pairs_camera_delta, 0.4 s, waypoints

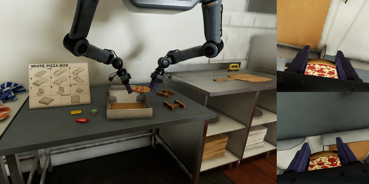R 97 -19 1226, -38 90 22, 20 31 -93, 60. L -64 -12 1194, 35 86 36, -20 -31 93, 60. Base. Camera 461, 2 -95 -31

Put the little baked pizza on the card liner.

R: position x=+0 y=+0 z=+0 rotation rx=+0.0 ry=+0.0 rz=+0.1 | L: position x=+0 y=+0 z=+0 | base forward=-14 left=-6 turn_left=+2.9
